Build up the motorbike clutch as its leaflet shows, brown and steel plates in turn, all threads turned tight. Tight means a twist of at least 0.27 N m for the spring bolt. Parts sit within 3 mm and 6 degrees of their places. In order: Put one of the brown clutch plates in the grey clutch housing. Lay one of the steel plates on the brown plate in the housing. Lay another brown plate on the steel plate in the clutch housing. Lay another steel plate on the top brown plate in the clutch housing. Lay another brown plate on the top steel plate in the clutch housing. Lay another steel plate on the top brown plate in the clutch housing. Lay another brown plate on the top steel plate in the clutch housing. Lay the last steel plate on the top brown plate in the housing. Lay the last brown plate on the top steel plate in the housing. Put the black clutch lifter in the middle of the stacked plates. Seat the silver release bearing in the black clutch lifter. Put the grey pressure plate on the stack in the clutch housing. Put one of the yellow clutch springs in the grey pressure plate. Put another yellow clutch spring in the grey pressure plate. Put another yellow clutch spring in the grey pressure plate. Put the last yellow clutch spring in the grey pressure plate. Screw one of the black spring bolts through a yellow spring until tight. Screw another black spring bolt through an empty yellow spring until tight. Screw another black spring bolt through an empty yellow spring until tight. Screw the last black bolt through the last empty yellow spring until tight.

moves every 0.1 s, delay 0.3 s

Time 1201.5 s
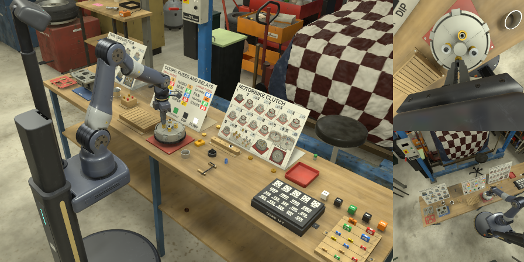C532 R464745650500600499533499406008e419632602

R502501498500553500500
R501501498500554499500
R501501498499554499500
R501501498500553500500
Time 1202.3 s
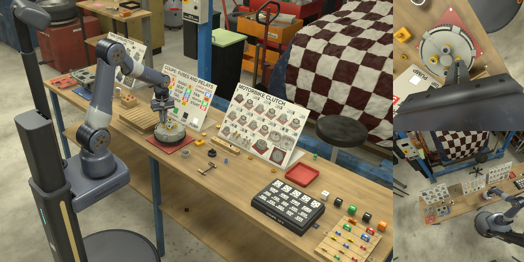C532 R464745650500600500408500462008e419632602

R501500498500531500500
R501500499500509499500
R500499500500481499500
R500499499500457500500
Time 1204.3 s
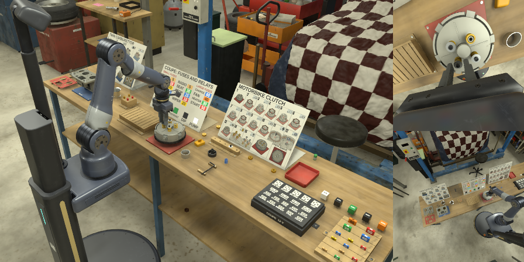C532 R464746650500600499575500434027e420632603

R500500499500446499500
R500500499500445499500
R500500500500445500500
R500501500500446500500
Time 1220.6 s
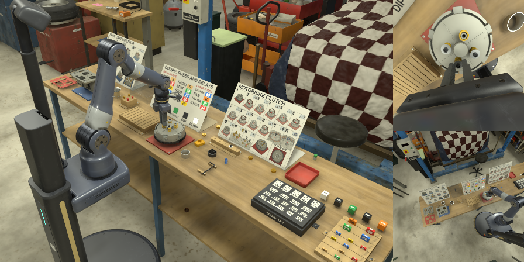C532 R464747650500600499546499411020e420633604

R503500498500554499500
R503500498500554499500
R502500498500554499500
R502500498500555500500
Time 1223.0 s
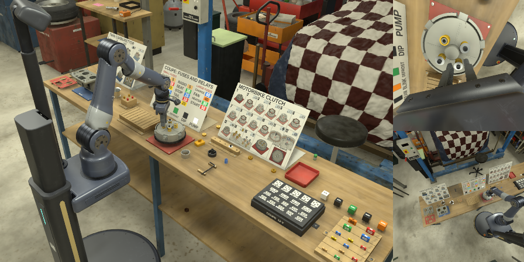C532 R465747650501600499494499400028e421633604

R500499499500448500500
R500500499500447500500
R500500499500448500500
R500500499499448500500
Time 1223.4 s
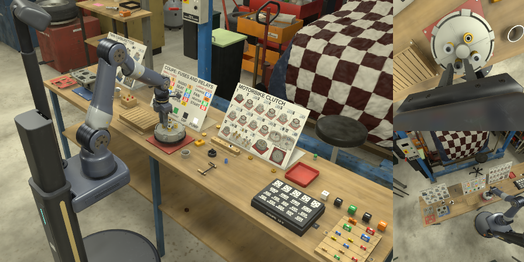C532 R464747650501600499568499426028e420633604

R500499499499448500500
R500499499500448500500
R500499499500448500500
R500500500500452500473
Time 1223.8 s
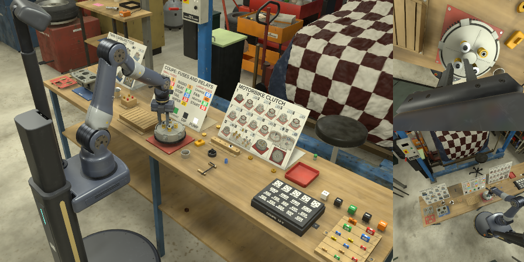C532 R464747650500600499600500497028e421633604

R500500500500469500500
R500500499500487500500
hold
hold
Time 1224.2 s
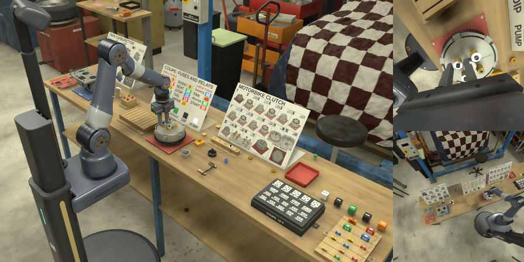C532 R464747650500600499576500565023e421633604

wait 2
R500499499500522500500
R500499499500543500500
R501499499501549500500
R501499500501550499500
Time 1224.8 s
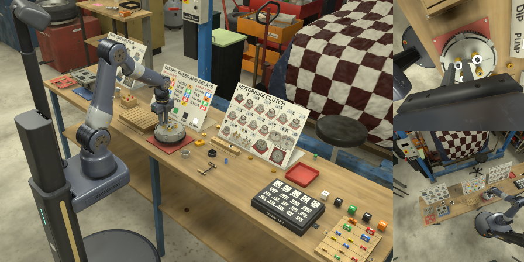C532 R464747650500600499572501569020e421633604

R501499500500551499500
R501499500500551500500
R501499500500551500500
R502500500500551499500
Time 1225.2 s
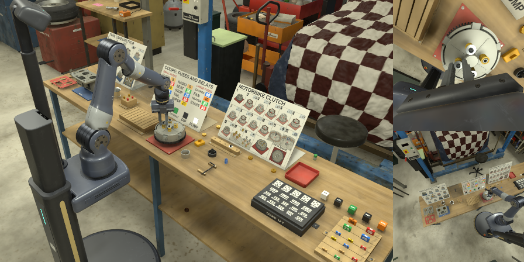C532 R464747650500600499600500506020e421633604

R502500499500550499500
R502500499500550499500
R502500499500550499500
R502500499500549499500
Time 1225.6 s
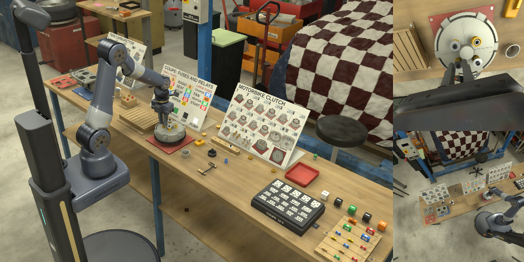C532 R464747650500600499581499442020e421633604

R502500499500540499500
R502500499500531499500
R502500498500527499500
R502499498500526500500
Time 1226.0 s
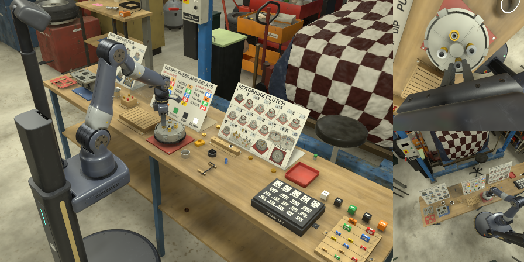C532 R464747650500600499510499400020e421633604

R502499498500525500500
R501499498499526500500
R501499499499526499500
R501499499500525499500
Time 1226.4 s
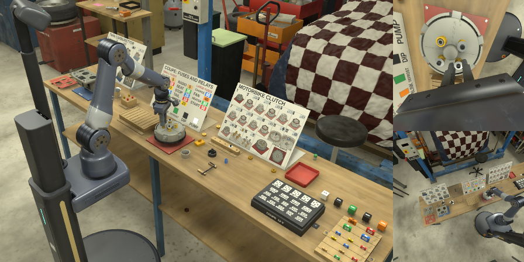C532 R464748650500600500466500406019e421633604

R500499499501519500500
R500499500501513500500
R500500500500510500500
R500500500500509500500
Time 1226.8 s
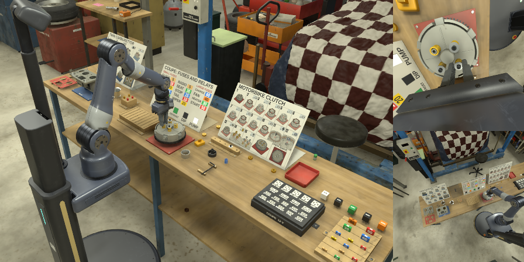C532 R464748650501600499434499425019e421633604

R500500500500509500500
R500499500500509500500
R500499500500509500500
R501500500500509500500
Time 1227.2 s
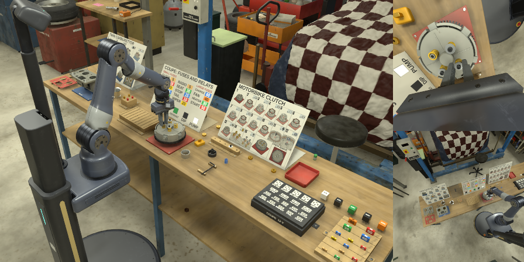C532 R464748650500600499422500437020e421633604

R501500499501508500500
R501500500501508499500
R501500500500509499500
R501500500500510500500
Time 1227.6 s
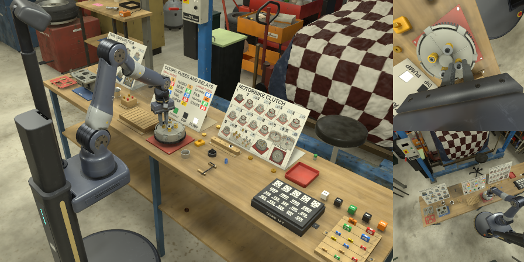C532 R464747650500600499414499448019e421633604

R501500500500516500500
R501499500500521500500
R501499500501515499500
R500500499500493500500
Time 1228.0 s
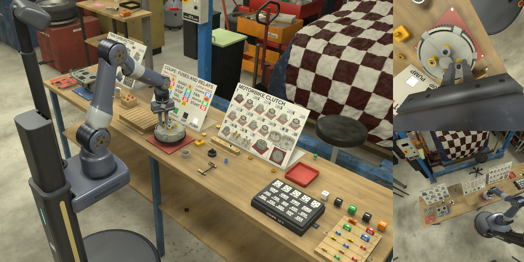C532 R464748650500600499408500460019e421633604

hold
hold
hold
hold
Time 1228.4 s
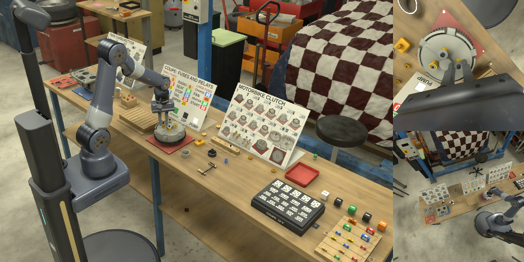C532 R464747650500600499403500477020e421633604

R500500499500511500500
R500500499500523500500
R500500499500527500500
R501500500500528499500
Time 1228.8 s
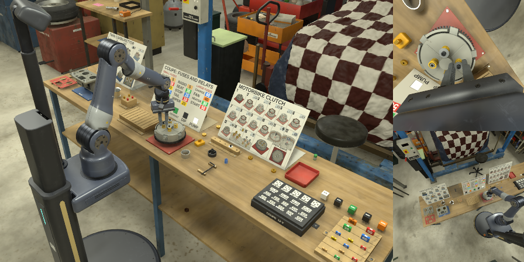C532 R464747650500600498404499471019e421633604

R501500500500528499500
R501500500500526499510
R501500499500517500508
hold
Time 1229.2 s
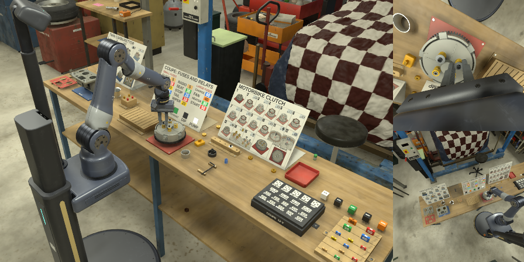C532 R464748650500600498401500511019e421633604

R500499499
hold
hold
hold
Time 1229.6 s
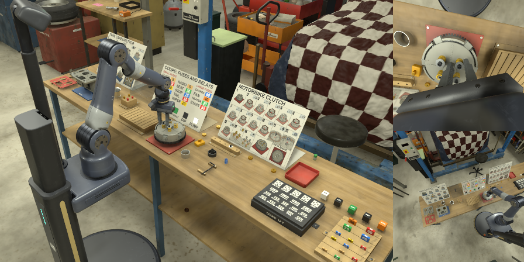C532 R464748650500600498405500530027e421633604

hold
hold
hold
R499500500
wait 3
R500487499500496500500
R500477499500490500496
R502480498501476500500
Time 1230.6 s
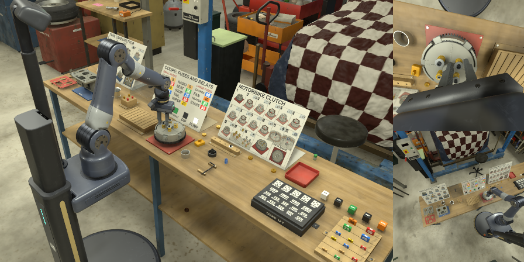C532 R464748650500600498405500530027e421633604

R508489497501462500500
R525494492500455500500
R543496487500455500500
R555498484500459500500
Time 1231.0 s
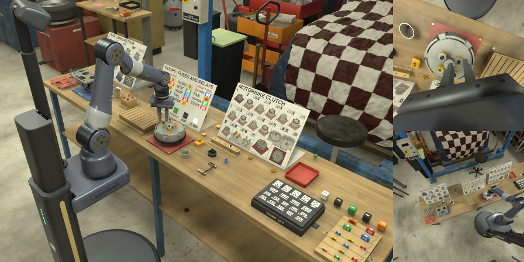C532 R464741650500600499401500511023e418631601

R559499483500463500500
R561500482500465500500
R562500482500466499500
R560501483501465499500
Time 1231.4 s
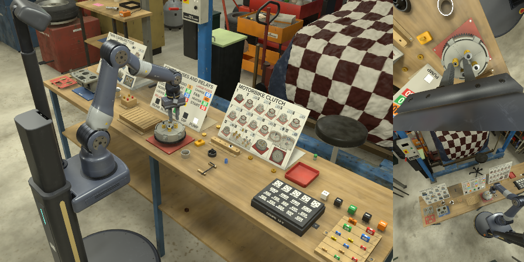C532 R478739646500600499411500454023e426634601

R560503483501462499500
R559507483500458499500
R556512483500454499500
R550516485500453499500
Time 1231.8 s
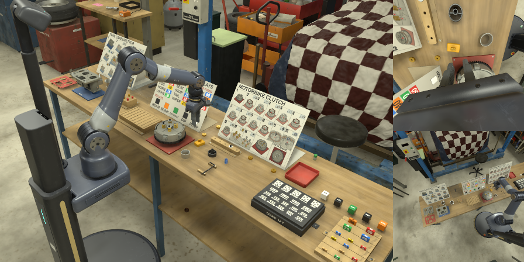C532 R508739638500600500453500412023e442642602

R545519487500452499500
R540523489500454498500
R535527490500459498500
R522528494500473499500
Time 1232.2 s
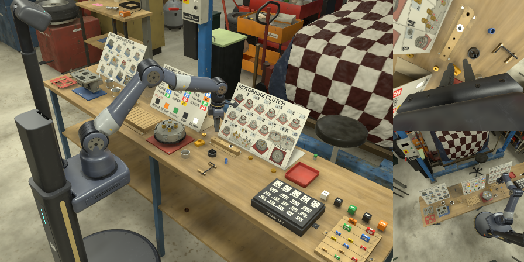C532 R533744631499600500518500402023e459656602

R510527497500487499500
R503516499
R499505499500499500500
R499499500
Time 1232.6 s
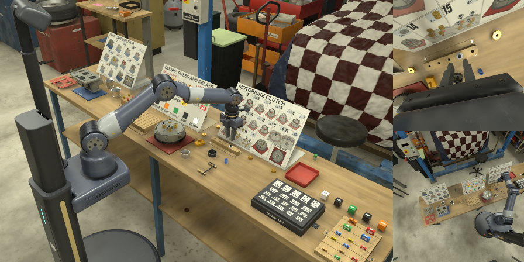C532 R548756627499600500569500428023e471672602

hold
hold
hold
hold
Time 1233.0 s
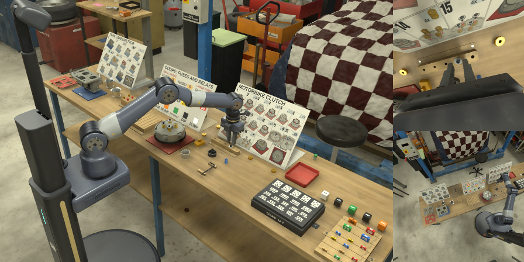C532 R549760626500600500572500431023e472674602

hold
R498498500
hold
hold
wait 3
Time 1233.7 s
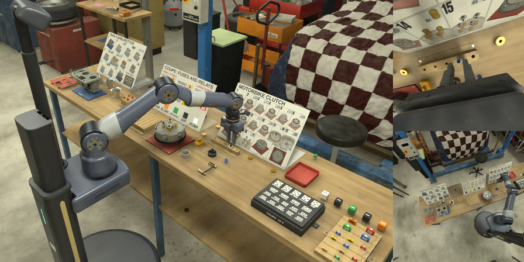C532 R549760627500600500572500431023e472674602

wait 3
R499505499500500500491
R498510499
R498511499
R499508499
R499504499
hold
hold
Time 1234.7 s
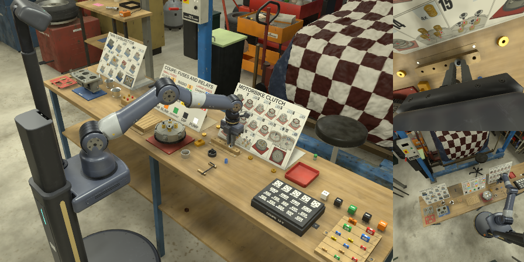C532 R548764627500600500572500431014e473675602

hold
R499500500500500499486
hold
hold
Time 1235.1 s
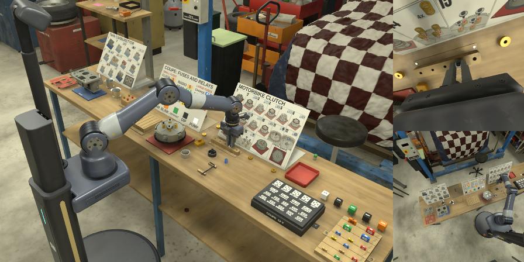C532 R548765626500600500572500431014e473675602

R499499499
hold
hold
hold
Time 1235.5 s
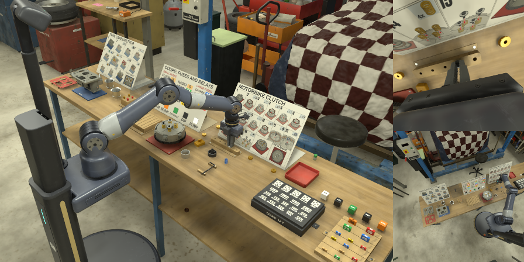C532 R548765626500600500572500431008e473675602

R499485499
R499471500
R497463500500498500500
R492464502500493500500
R480469506500479500500
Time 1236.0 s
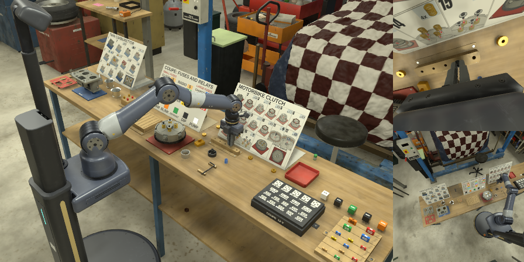C532 R548761626501600500572500431008e472674602

R468478511500464500500
R460486513500456500500
R457490514499453500500
R456491515499451500500
